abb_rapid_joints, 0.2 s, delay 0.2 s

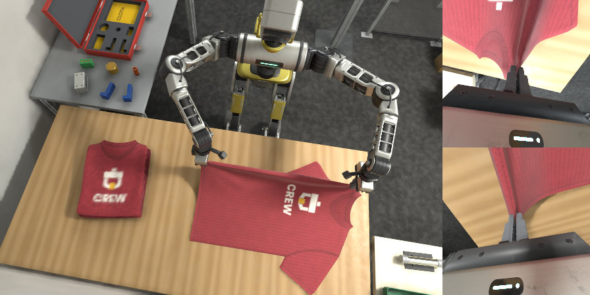R joints 116 32 -124 79 -67 73 -52, 542 -205 922, 8 0 -100, 100 2 8, 4. L joints 113 54 -119 66 -74 81 -81, 534 429 922, 9 0 -100, -100 -1 -9, 4. Torso joints 326. Base. Camera 926 -69 2104, -36 -6 -93, -18 98 1
T_ROB_R: MoveAbsJ [116.3,31.5,-123.6,78.9,-66.9,73.4,-52.3], vmax, fine, tool0;
T_ROB_R: g_MoveTo 3.7;
T_ROB_L: MoveAbsJ [112.8,53.9,-119.2,66.5,-74.5,81.1,-80.7], vmax, fine, tool0;
T_ROB_L: g_MoveTo 3.7;
Set_torso [325.9];
Set_base [0.0,0.0,0.0];

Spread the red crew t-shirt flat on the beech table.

T_ROB_R: MoveAbsJ [118.1,32.8,-123.3,81.1,-67.6,73.2,-51.4], vmax, fine, tool0;
T_ROB_R: g_MoveTo 1.7;
T_ROB_L: MoveAbsJ [114.4,54.7,-118.9,68.0,-75.0,81.9,-79.8], vmax, fine, tool0;
T_ROB_L: g_MoveTo 2.2;
